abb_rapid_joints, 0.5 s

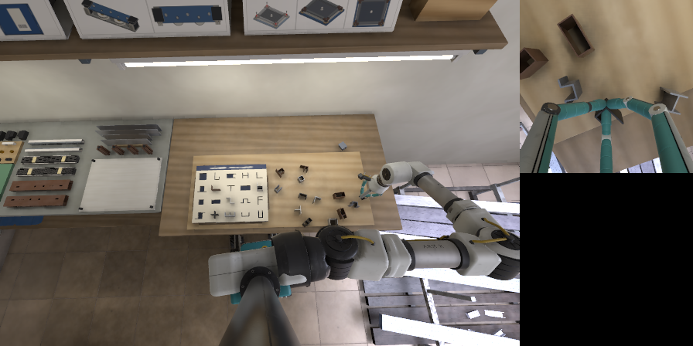R joints 62 104 -96 103 -92 56 -119, 259 -560 897, 0 0 -100, 48 -88 0, 2, tips 0 -7 199, 6 3 200, -7 4 200. Torso joints 476. Base. Camera 30 -22 1975, 36 -4 -93, -14 -99 -1
MoveAbsJ [62.2,104.1,-96.2,103.4,-91.7,55.9,-119.3], vmax, fine, tool0;
g_MoveTo 1.9;
Set_thumb [0.0,-6.8,199.3];
Set_index [5.9,3.4,199.5];
Set_middle [-7.4,4.2,199.7];
Set_torso [475.8];
Set_base [0.0,0.0,0.0];

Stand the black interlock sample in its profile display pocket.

MoveAbsJ [64.8,99.0,-88.1,115.7,-97.8,67.6,-110.2], vmax, fine, tool0;
g_MoveTo 0.0;
Set_thumb [0.0,-2.8,198.1];
Set_index [-0.1,0.3,197.0];
Set_middle [-0.8,0.9,197.2];
Set_base [0.0,-0.1,0.0];
